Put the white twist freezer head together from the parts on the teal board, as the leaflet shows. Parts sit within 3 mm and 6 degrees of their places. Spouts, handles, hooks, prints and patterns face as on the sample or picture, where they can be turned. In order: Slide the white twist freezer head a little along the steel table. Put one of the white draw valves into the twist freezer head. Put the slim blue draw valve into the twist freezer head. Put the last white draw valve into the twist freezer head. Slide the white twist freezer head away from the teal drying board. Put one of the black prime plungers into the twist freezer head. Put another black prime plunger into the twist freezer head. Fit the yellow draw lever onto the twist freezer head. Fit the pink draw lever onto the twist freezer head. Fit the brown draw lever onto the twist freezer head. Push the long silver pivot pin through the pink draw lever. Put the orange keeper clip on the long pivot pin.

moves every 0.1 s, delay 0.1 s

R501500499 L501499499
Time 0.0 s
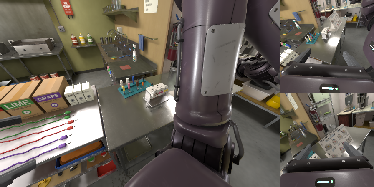C539 R599542363519526595594524474110e525485299 L438551275554543573569527433110e389572170 E452539

Le500494495
Le502486484
Le503482480
R501499498 Le504483481
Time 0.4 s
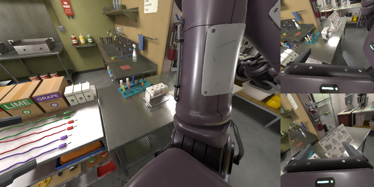C539 R599542363519526595594524474110e526485299 L438551275554543573569527433110e389567165 E452539

Le504482483
L500500499
hold
L501500499
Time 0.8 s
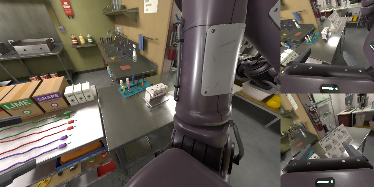C539 R599542363519526595594524474110e525485299 L438551275554543573569527433110e390562161 E452539

hold
hold
L501499498
L498497495500498500500
L494494492499495499500
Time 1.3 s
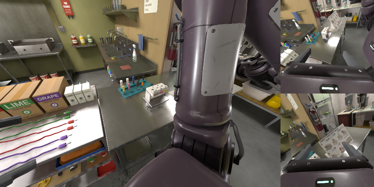C539 R599542363519526595594524474110e525485299 L438551275554543573569527433110e390562160 E452539

L489491487498493499500
L485488483498491498500
L482485479498488497500
L479484475497485497500
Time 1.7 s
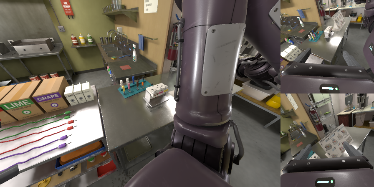C539 R599542363519526595594524474110e526485299 L433547270547543577576524440110e394560152 E452539

L475484472497484497500
L473485470497483497500e548472452
L473489469496483497500e553473457
L472491468496483497500e550482466
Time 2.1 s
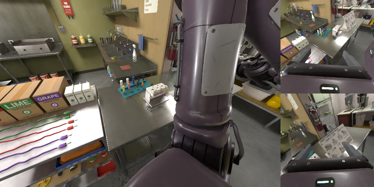C539 R599542363519526595594524474110e526485299 L422541259529545584590517459110e410549133 E452539

L471494468496482497500
L470496468497482497500
L470498467497483496500
L471498466496483496500
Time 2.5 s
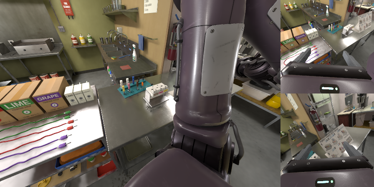C539 R599542363519526595594524474110e525485299 L409538245509549587598511484110e431544121 E452539

L471498466496482497500
L472499467496482497500
L473500467496482497500
L474503468496483497500
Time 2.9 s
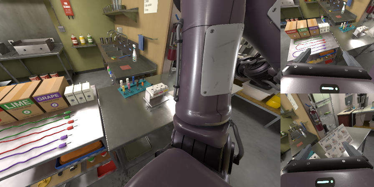C539 R599542363519526595594524474110e525485300 L396537231489554584599505510110e444541118 E452539

L475506470496483497500
L476508472496483497500
L479510474496484497500
L482511477497485497500
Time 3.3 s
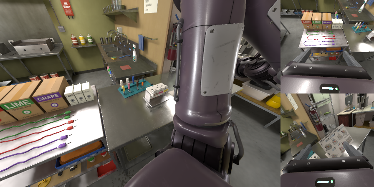C539 R599542363519526595594524474110e525485300 L385540217471559575594502535110e453537117 E452539

L486509482497488498500e500500500
L489507486498490498500e492504500
L492505490498493499500e495503499
L495504493499496500500
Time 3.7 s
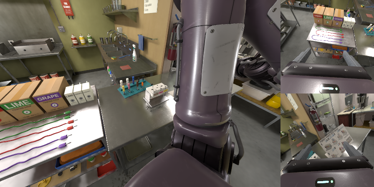C539 R599542363519526595594524474110e525485300 L378544209460563566585500552110e455537117 E452539

L498501497499498500500
hold
hold
hold
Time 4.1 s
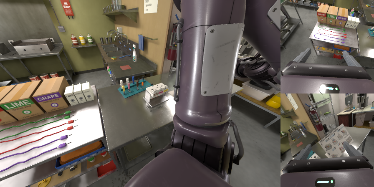C539 R599542363519526595594524474110e525485300 L376545207457565563583500556110e455537117 E452539

L501500499
hold
B500499499
B501494496
B502487492
B503481487
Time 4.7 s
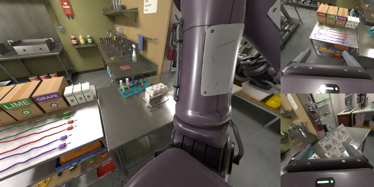C539 R599541364519526595594524474110e525485300 L376545207457564564583500555110e455537118 E452539

B504475483
B505468479
B506462476
B506457472
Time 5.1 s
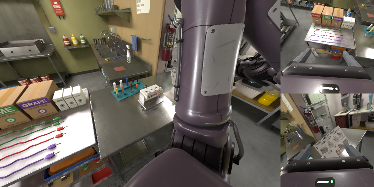C539 R599542364519526595594524474110e526485301 L376545208457564563583500555110e455537118 E452539

B506453468
B507449465
B507444463
B508441461
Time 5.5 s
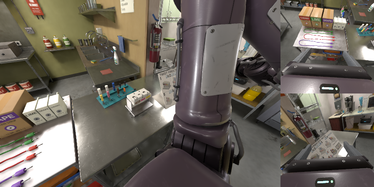C539 R599542364519526595594524474110e525485300 L376545208458565563583500555110e455537118 E452539

B508438459
B508435457
B508434456
B509433455
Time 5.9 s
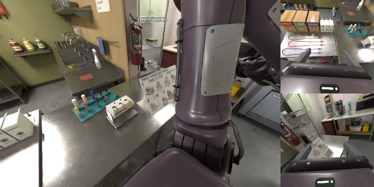C539 R599542364519526595594524474110e526485300 L376545207458565563583500555110e455537117 E452539

B509433455
B508433455
B508434456
B508435457
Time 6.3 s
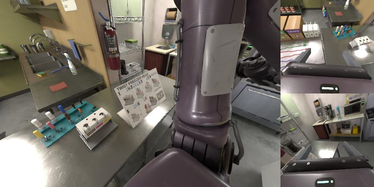C539 R599542363519526595594524474110e525485299 L376545207457565563583500556110e455537117 E452539

B508437458
B508440460
B508444463
B507448465
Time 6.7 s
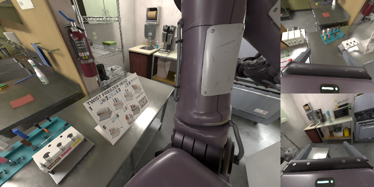C539 R599542363519526595594524474110e525485299 L376545207457565563583501556110e455537117 E452539

B506452468
B506457471
B506462475
B505468478
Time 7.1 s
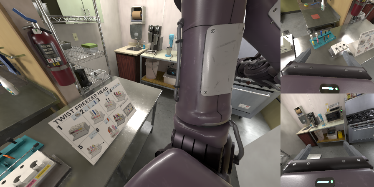C539 R599542363519526595594524474110e525485299 L376545207457565563583501556110e455537116 E452539

B504474482
B503480487
B502486491
B501493495
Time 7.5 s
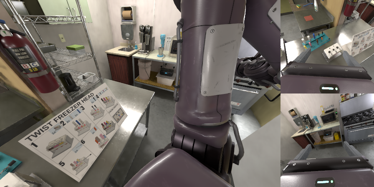C539 R599542363519526595594524474110e524485299 L376545207457565563583501556110e454537116 E452539

hold
hold
hold
hold
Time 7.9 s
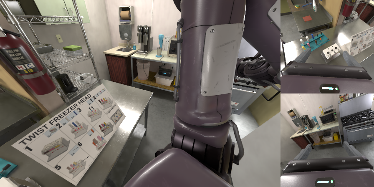C539 R599542363519526595594524474110e525485299 L376545207457565563583500556110e455537117 E452539

hold
hold
E506500
E524501
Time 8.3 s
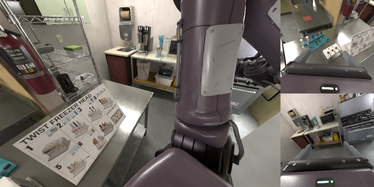C539 R599542363520526595594524474110e525485299 L376545207457565563583500555110e454537117 E452539

E552503
E583505
E612507
E635508
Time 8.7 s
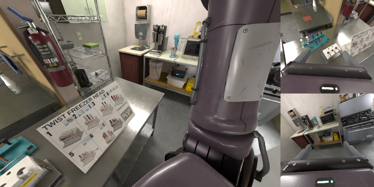C540 R628542336541526587585524453110e541485292 L374545238474565572594500534110e429537131 E466539

E651509
E659510
E658510
E648509
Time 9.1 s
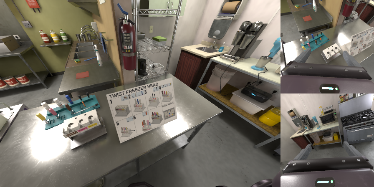C542 R666541251582526552546524415110e568484260 L399544304516565575598500479110e388536184 E498541

E630508
E605506
E574504
hold
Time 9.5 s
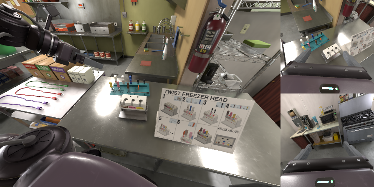C544 R650540155597526497491524403110e574483217 L458543348555565553569500427110e382535255 E532543

hold
hold
hold
hold
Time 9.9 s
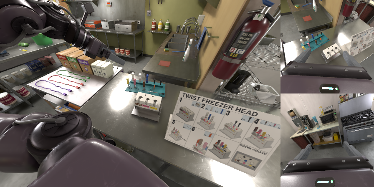C544 R638540135595526483477524406110e572483207 L475543353562565544558500418110e387535272 E540544

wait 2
L503501499500502501500
L506504500500504501500
L510507501500507502500
L514510501499509503500
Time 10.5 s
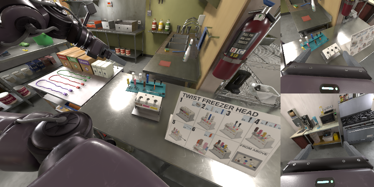C544 R637540134595526483477524406110e572483207 L477544353563565542555501417110e387535273 E540544

L518515502499511503500
L521520502500514504500
L523526502500516505500
L524532502499516505500
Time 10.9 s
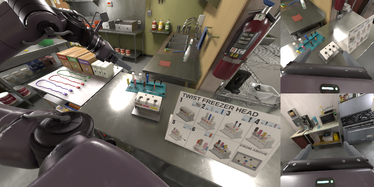C544 R637540134595526483477524406110e571483207 L484551354566569531540503408110e389532282 E540544

L524537503499516504500
L524540503499517505500
L524542502499517505500
L524542502500516505500
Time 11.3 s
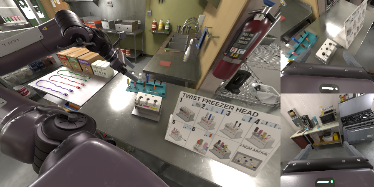C544 R637540134595526483477524406110e571483207 L495566356566574513515503401110e394530296 E540544

L520536502500514504500
L516529501500511503500e516523534
L514524500500510503500e519543538
L510520501500507502500e519554535
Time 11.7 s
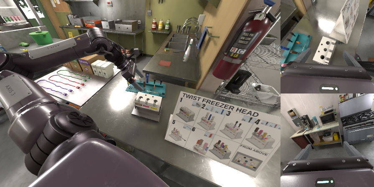C544 R637540134595526483477524406110e571483206 L504583357562578498494503400110e400537312 E540544

L507516501499505501500e518548524
L507512499500505502500e517531519
L507511498500505502500e515519513
L507510499500505502500e515515512
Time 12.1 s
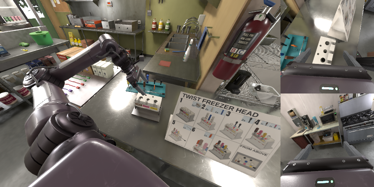C544 R637540134595526483477524406110e571483206 L508591358559580491484501401110e408556324 E540544

L507511499500504502500e514512511
L507511500500504501500e512509509
L509514500500505501500e514509510
L514522500500507502500e519511512
